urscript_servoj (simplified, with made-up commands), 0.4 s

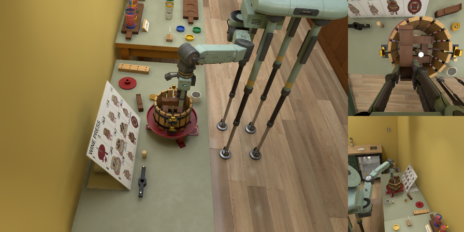R joints -88 108 82 53 82 104 33, 550 568 254, 3 5 -100, 0 -100 -5, 25. Torso joints 616. Base. Camera 615 1498 1180, -3 -67 -74, -100 -3 6
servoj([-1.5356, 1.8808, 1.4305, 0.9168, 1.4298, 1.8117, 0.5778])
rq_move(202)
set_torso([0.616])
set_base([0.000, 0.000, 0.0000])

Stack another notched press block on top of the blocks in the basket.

servoj([-1.5849, 1.8139, 1.4541, 1.0340, 1.4542, 1.7379, 0.5251])
rq_move(254)
set_base([0.000, 0.000, 0.0001])
